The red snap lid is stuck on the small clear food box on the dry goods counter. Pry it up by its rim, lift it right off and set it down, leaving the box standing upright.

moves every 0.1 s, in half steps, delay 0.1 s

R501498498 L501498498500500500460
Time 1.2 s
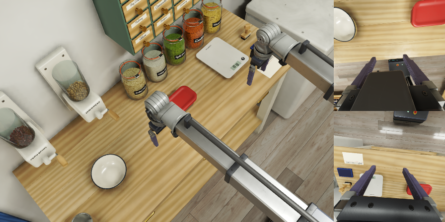C561 R565764425500600500430500429080e580701405 L472764364500600500570500571080e490701346

R489498498495508504500 L499498504500504507460
R469496499491520511500 L495496511501512517460
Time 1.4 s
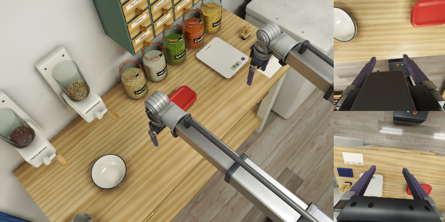C561 R564764425499600499429499430080e580701405 L472764364499600500571501571075e491701346

R455494499486530515500 L493494517501518527460
R450492500482534517500 L493490522502520530462
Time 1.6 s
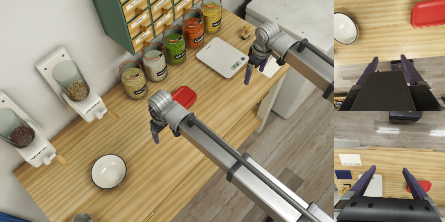C561 R561763425496600496424494435080e579701406 L472763365493600500574505568062e493701347

R450490500480536516500 L495486523502520530500
R451488502478534515500 L495484523500520529500
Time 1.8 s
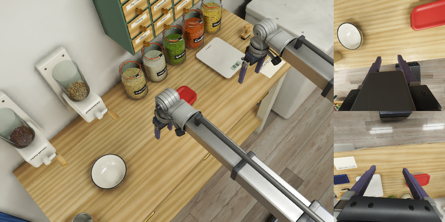C561 R556763425489599491418486445080e578701410 L471763367483599502577512562044e498701348

R451486499480534513500 L496480524499520531500
R451484502478532512500 L497478527499522531500
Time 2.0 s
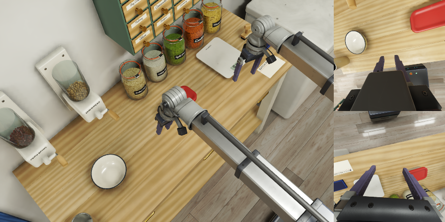C561 R550762425482597484412477459080e576701415 L470761370471596503580522556028e505701349

R451482502478532512500 L499474528500522529500
R450480503475532512500 L499472528500524529500
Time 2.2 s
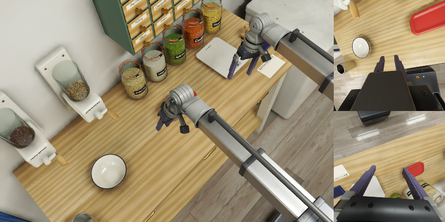C561 R545760426477595479409471471080e574701418 L470759373462592506582530549028e510701350

R453478503475532512500 L501470527502522530500
R455476504475530510500 L505466529500524529500
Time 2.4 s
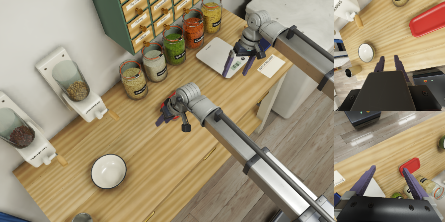C561 R541759426472593475408467481080e574701420 L470757375456589508582537544028e512701350

R456474505473528509500 L508464532500524529500
R455472506473528509500 L510462533499526531500
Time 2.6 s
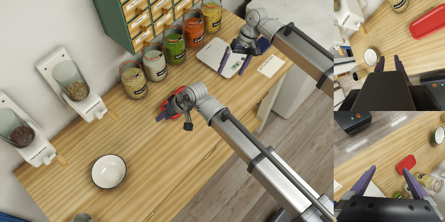C561 R537757426466589470407463493080e573701423 L470754378448585512581544538028e517701350

R457470508473528509500 L512462532499524531500
R457468508471528507500 L516458534499526531500
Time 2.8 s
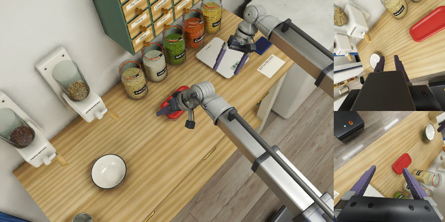C561 R531754428459584465409460509080e571701429 L472750383439577518578555529028e524701351

R457464508470528506500 L519456536500526529500
R457464510470526506500 L522456536499526528500
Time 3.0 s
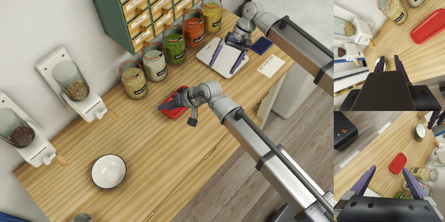C561 R527751428454579460411460522080e570701433 L473746386434571523575562522028e528701351

R459462511470526506500 L526454536497526529500
R461460513470524506500 L531452537497526529500
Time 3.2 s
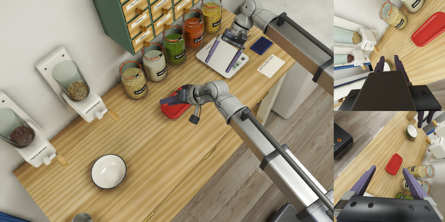C561 R523747430449574456414461533080e568701436 L476742390429565529570570515028e533701351

R463458512468524505500 L535452537497528529500
R465458513466522504500 L537450539497528529500
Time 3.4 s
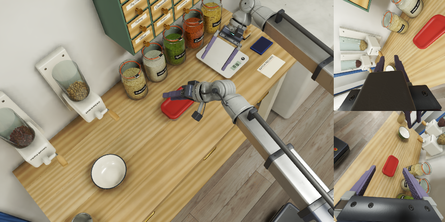C561 R520745431445570454417462542080e568701438 L478738393427560533566575510028e535701351

R466456516467520503500 L540450538497528529500
R467456517466520504500 L545450537497528529500
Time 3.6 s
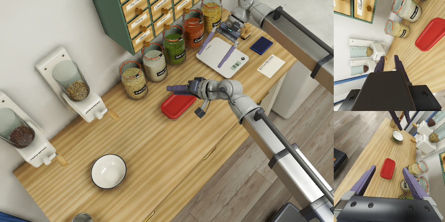C561 R516741432441564450421467552080e567701441 L482734397425553540558581503028e540701350

R469454518465520503500 L550452537497528529500
R470452516465518503500 L554452535499528528500
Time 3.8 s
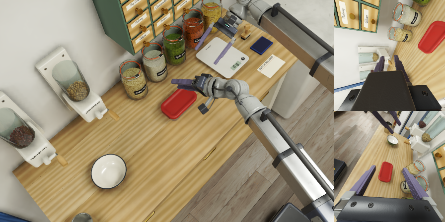C561 R512736435436556447426475562080e566701447 L487728402424544548548588496028e546701349

R471450519465516503500 L558452536497528529500
R472450520465516503500 L561452535497528529500
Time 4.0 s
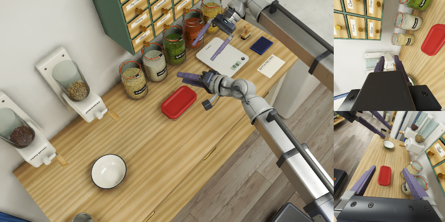C561 R510733436433550445429480568080e565701448 L491725405425539553541591492028e548701349

R475450524464514500500 L565452535497528529500
R476448522464512500500 L569454533497530529500
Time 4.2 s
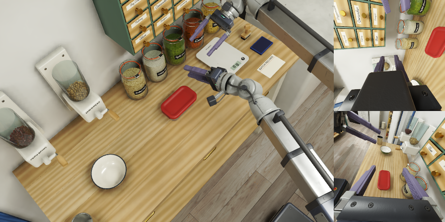C561 R507728439430543443433488573080e565701452 L497721408426532560531594488028e553701348

R484460518473508501500 L554466523497522522500
R492476509484506502500 L528480511500512512500
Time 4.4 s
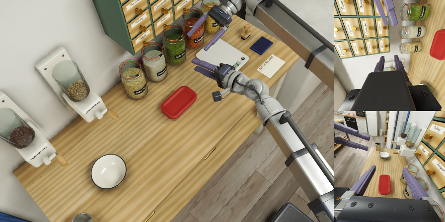C561 R505724441428536441436497577080e563701456 L504717412430526566520597484028e557701347

hold
hold
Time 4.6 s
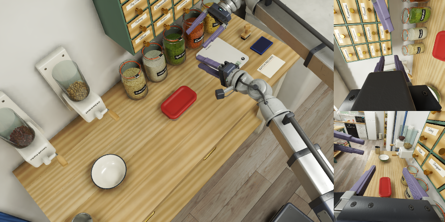C561 R504722442427534440437500578080e563701458 L506716413431524568517597483028e559701347

hold
hold
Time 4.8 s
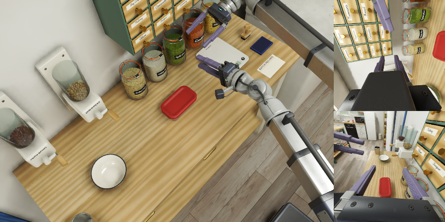C561 R504722442427534441437500578080e563701458 L506716413431524568517597483028e559701347

hold
L501496496
hold
L501496496
L501496496
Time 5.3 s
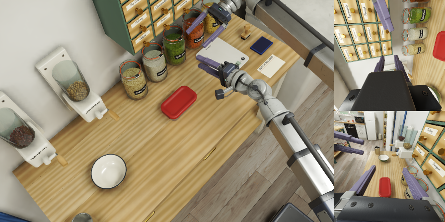C561 R504722442427534441437500578080e563701458 L506716412431523568517597484028e559701346

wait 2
L501498498500500500500
R501502496 L501502498
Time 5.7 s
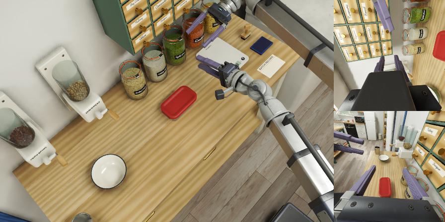C561 R504722442427534441437500578080e563701458 L506716412431523568517597484028e559701346

R501510496e500514500 L501510498e500514500
R499522497e499524502 L499520497e500524500
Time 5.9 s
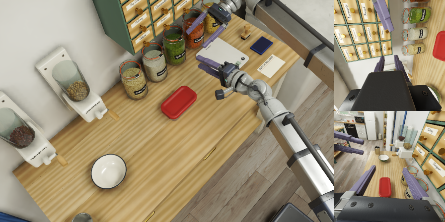C561 R504723442427533441437500578080e563702457 L506717412431523568517597484028e559702346

R501532498e499534502 L499530497e500534500
R501540498e499542502 L499540497e500542500
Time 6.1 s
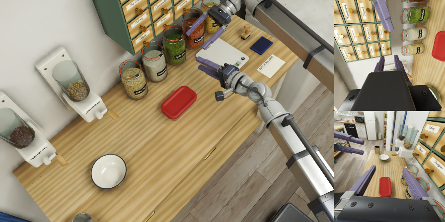C561 R504726442427534441437500578080e563705457 L506720412431523568517597484028e559705346

R501548498e499546502 L501550498e500546500
R499556497e497550501 L501558498e499550502
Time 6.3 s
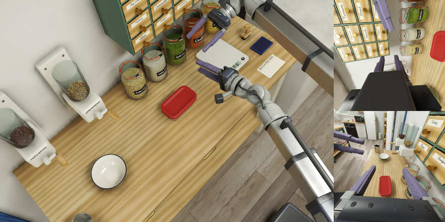C561 R504729442427534441437500578080e563707457 L506723412431523568517597484028e559707346

R499558497e496550499 L501558498e499550502
R499556497e498548499 L501554496e500548500
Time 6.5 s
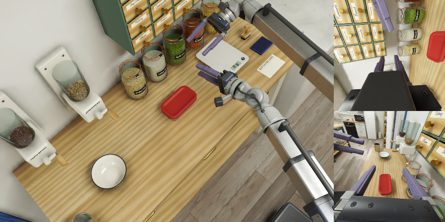C561 R504735442427534441437500578080e563712457 L506729412431525568517597483028e559712346

R501554498e499548502 L501552496e500548500
R501552498e499550502 L499552497e500550500
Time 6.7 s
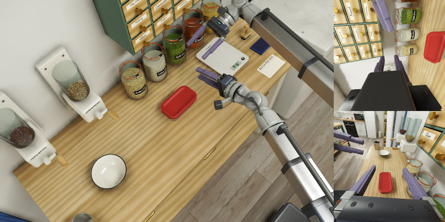C561 R504742442427535441437500578080e563719457 L506735412431525568518597483028e559719346

R501554498e500548500 L501554498e499548502
R501554498e500550500 L501554498e500550500
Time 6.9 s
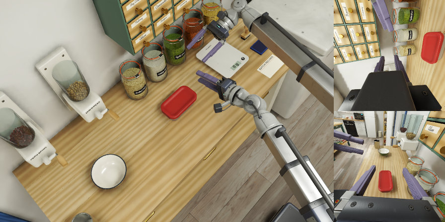C561 R504745442427535441437500578080e563722457 L506739412431525568518597483028e559722346

R501554498e498548499 L501552498e500548500
R501552496e500550500 L501552498e500550500
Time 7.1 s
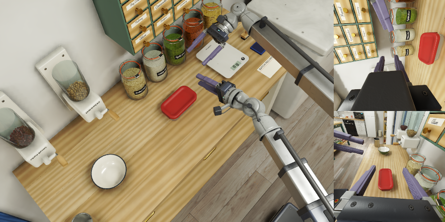C561 R504751442427535441437500578080e563727457 L506744412431525568518597482028e559727346

R501552496e498550499 L499552497e500550500
R499552497e499550502 L499552497e500550500
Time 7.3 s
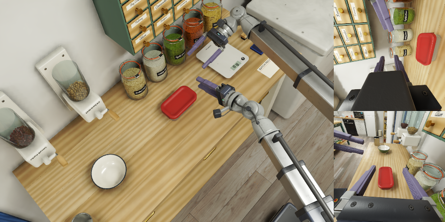C561 R504756442427535441437500578080e563732457 L506749412431525568518597482028e559732346

R501552498e499550502 L499550497e500550500
R501550498e499548502 L501550498e500548500
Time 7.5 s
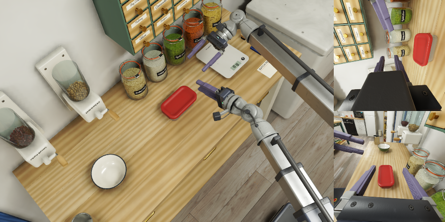C561 R504761442427535441437500578080e563737457 L506754412431525568518597482028e559737346

R501550498e499548502 L501550498e500548500
R501552498e499550502 L502552497e500550500
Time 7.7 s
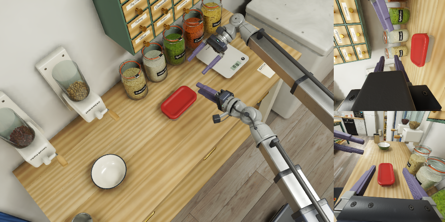C561 R504767442427535441437500578080e563744457 L506760412431525568518597483028e559744346

R501554498e499550502 L501552498e500550500
R501552498e499548502 L501552498e500548500
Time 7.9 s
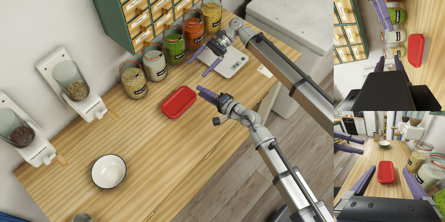C561 R504772442427535441437500578080e563749457 L506765412431525568518597483028e559749346

R499552497e497550501 L501552498e500550500
R499552497e497550501 L499552497e500550500
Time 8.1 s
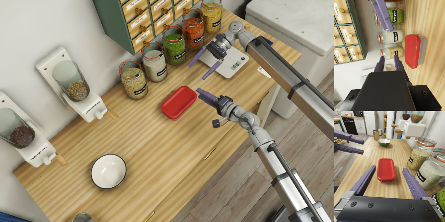C561 R505776442427535441437500578080e563752457 L506769412431525568518597482028e559752346

R499550497e497548501 L499550497e500548500
R501550498e499550502 L499548497e500550500
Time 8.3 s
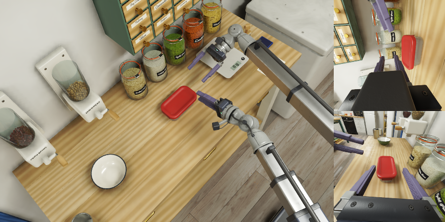C561 R504781442427535441437500578080e563757457 L506774412431525568518597482028e559757346

R501546498e501550503 L501544498e501550498
R501536498e501546503 L501536498e501546498
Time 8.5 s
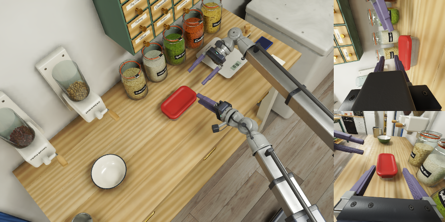C561 R504785442427535441437500578080e563762457 L506779412431525568518597483028e559762346

R501526498e501534503 L501526498e501534498
R501514498e499518502 L499514497e500518500
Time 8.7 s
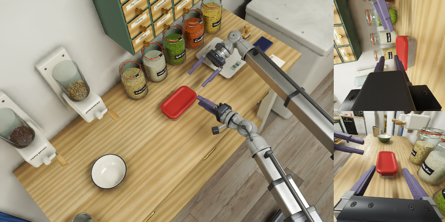C561 R504790442427533441437500578080e563768457 L506783412431523568517597484028e559768346

hold
hold
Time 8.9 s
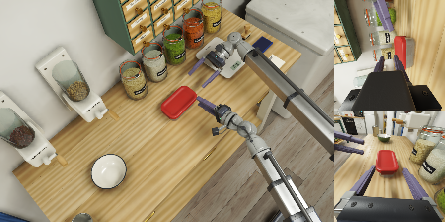C561 R504791442427533441437500578080e563769457 L506784412431523568517597484028e559769346

L501496498
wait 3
R499504497 L501504498
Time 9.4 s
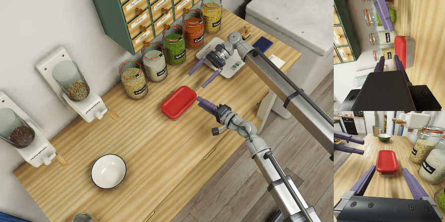C561 R505791442427534441437500578080e563769457 L506784412431523568517597484028e559769346

R499518497e499520502 L501518498e500520500
R501536498e499536502 L499536497e500536500
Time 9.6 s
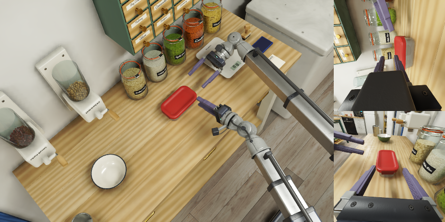C561 R504792442427533441437500578080e563771457 L506785412431523568517597484028e559771346

R501550498e497546501 L499550497e500546500
R501558498e497550501 L499558497e499550502
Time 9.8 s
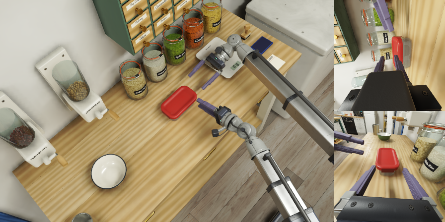C561 R505797442427534441437500578080e563775457 L506790412431524568517597484028e559775346

R499558497e496550499 L501558498e499550502
R501552498e497550501 L501552498e500550500
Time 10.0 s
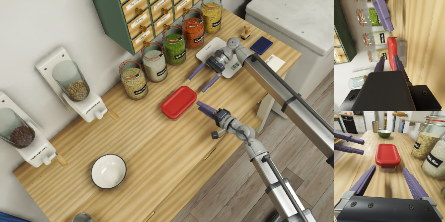C561 R505801442427535441437500578080e563778457 L506795412431524568517597483028e559778346

R501540498e501548503 L501538498e501548498
L501520498
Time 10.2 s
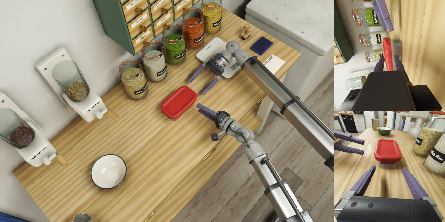C561 R504806442427534441437500578080e563783457 L506800412431524568517597483028e559783346

hold
hold
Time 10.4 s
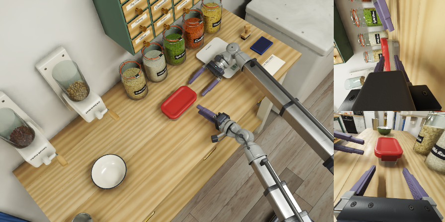C561 R505808442427533441437500578080e563787457 L506802412431523568517597484028e559787346

hold
hold
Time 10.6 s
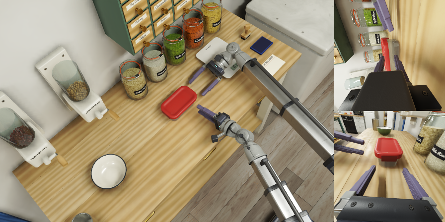C561 R505808442427533441437500578080e563786457 L506801412431524568517597484028e559786346

R487508484504496498500 L493498503
R474516471506494494500 L488498511
R468518465507494493500 L483498515
